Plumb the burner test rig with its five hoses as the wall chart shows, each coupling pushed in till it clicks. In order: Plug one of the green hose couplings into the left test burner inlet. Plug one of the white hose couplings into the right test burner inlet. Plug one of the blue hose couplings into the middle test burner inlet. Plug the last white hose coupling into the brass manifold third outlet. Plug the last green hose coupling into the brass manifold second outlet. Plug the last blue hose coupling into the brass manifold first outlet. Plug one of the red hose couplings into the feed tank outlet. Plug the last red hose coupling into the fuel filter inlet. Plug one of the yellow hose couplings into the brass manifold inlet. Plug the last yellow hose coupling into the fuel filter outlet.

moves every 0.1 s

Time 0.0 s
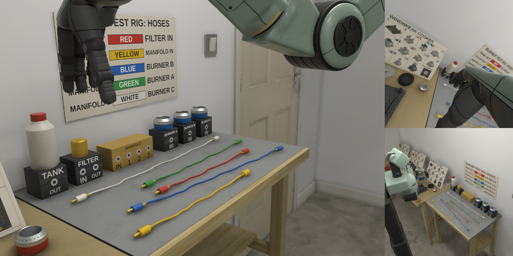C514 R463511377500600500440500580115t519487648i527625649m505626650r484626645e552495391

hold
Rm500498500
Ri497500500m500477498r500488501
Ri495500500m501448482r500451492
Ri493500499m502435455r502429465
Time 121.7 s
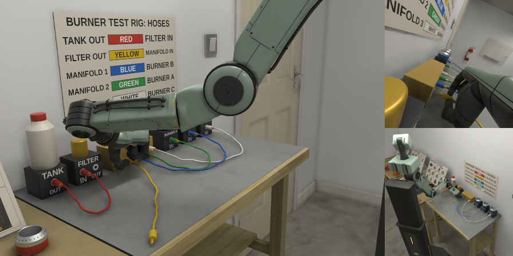C514 R455582488500593536565473571000t522542628i525568630m508554576r487551567e520519424

R495500503500498499500
R493501504499497499500
R492501504499497499500
R493500505
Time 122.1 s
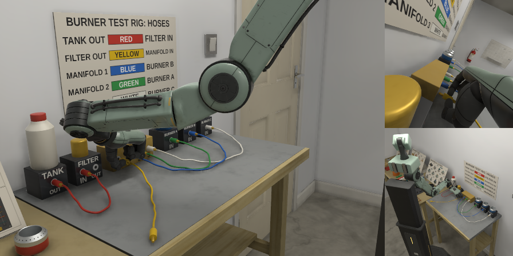C514 R452582490500594535562472574000t522542628i525568630m508554576r487551567e518517425

R493499505500499500500
R495500503
R496499503
hold
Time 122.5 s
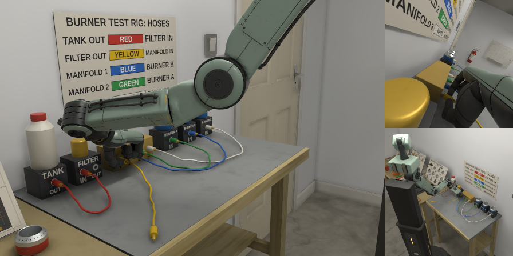C514 R450582491500594535561472574000t522542628i525568630m508554576r487551567e516516426

hold
Rt505522487
hold
hold
R496499503501502501500
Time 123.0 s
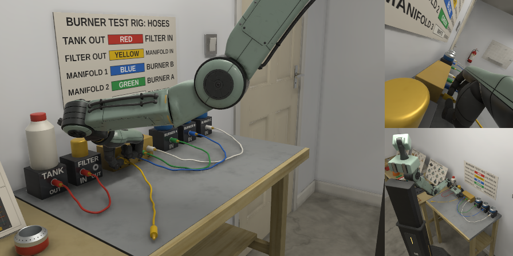C514 R450582491500594535561472574000t522542628i525568630m508554576r487551567e516516426

R495499504501504501500
R494498504501504501500
R494498505501504501500
R493498506500503502500
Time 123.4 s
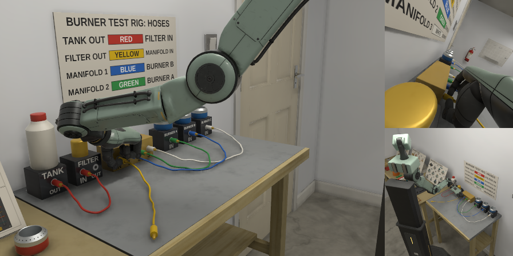C514 R449582492501593537565472570000t521542627i525568630m508554576r487551567e511512427

R492498506500502501500
R491498507
R491498508
R492499507
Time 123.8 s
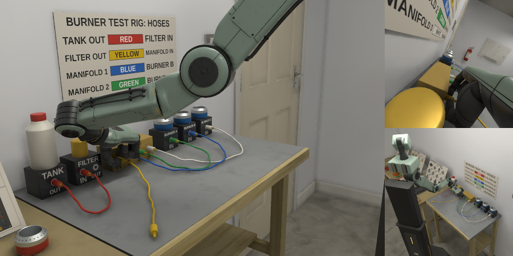C514 R448582493501593537567472569000t519542627i525568630m508554576r487551567e508510428

hold
hold
R497498502t504517491i503482489
R500498500t502506498i501493497
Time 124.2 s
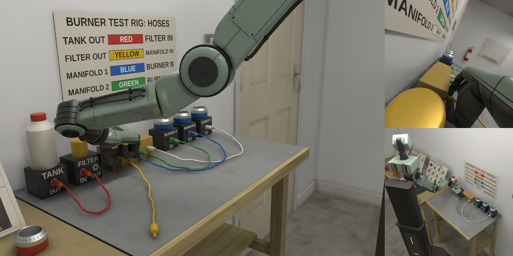C514 R448582493501593537567472569000t519542627i525568631m508554576r487551567e509510428

Rt500499500i500501500
R501498499
R504492495498501502500t500499500
R507487489497500503500t500499500i500501500
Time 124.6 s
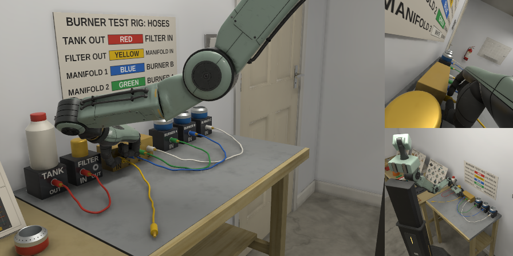C514 R449580492500593536568474569002t519541628i525569631m508554576r487551567e512513427

R510486485497495503500t500497500i499504500m500500501r500499501
R511488482497491501500t502493501i499508500m500499506r500498506
R511489481498489501500t502491502i498510499m500498509r500497508
R510491480498486501500t502494501i499507500m500498509r500498508
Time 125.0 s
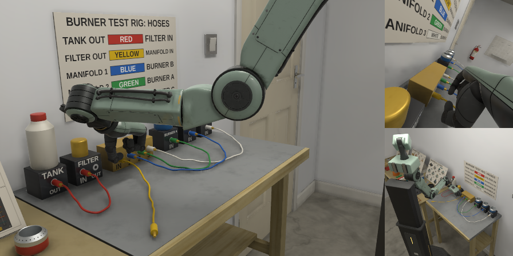C514 R453574484493595531560479577011t521535629i524577631m508552581r487549572e526522422

R511494478497481501500i499504500m500500507r500499506
R511496476497477501500r500500504
R512498475497474500500t501500500m500501503r500500503
R512500474497473500500
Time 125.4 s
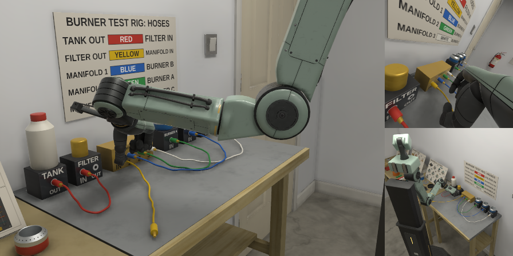C514 R457572473483596522531484594015t522532629i523580631m508552588r487548579e546530416

R510501475496474500500
R509501477495474500500
R509501477495473500500
R510502476496472499500
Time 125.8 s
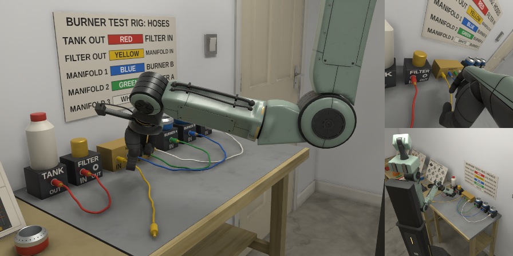C514 R461573462477597508491490599015t522532629i523581631m508553589r487548579e565533413

R510502476497472499500
R509502476497472499500
R509503475497472498500
R508503475498472498500
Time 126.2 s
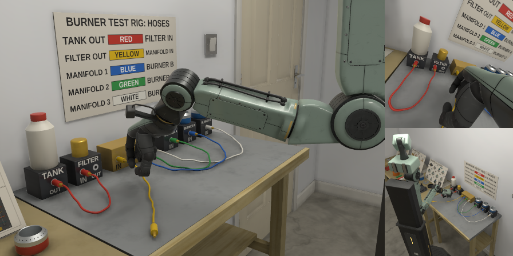C514 R465573452479598496454494589015t522532629i523581631m508553589r487548579e579532410

R508503476498472498500
R509503475498472497500
R509503475498472497500
R508504475498472497500
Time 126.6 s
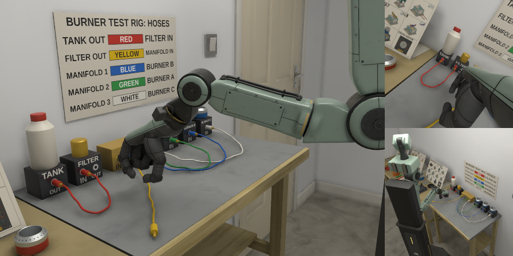C514 R470575439489598486418499557015t522532629i523581631m508553589r487548579e585532408

R507504476499472498500
R508504476500473499500
R508504475500473499500
R508505475499472498500
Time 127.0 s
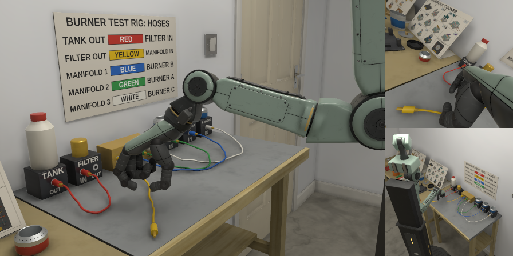C514 R473576428498599484402501518015t522532629i523581631m508553589r487548579e585532407

R508506475499471497500
R508507475500472498500
R507509476500474499500
R506511480500479499500
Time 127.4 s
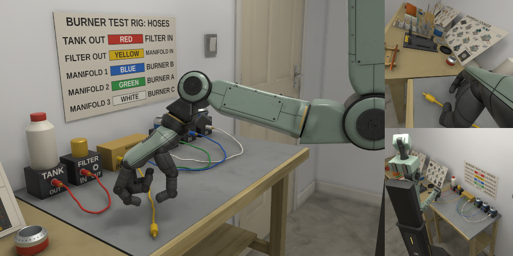C514 R477579417506599486403503477015t522532629i523581631m508553589r487548579e582532408

R504509488499487502500
R502506496498495504500
R501503499498499503500
hold
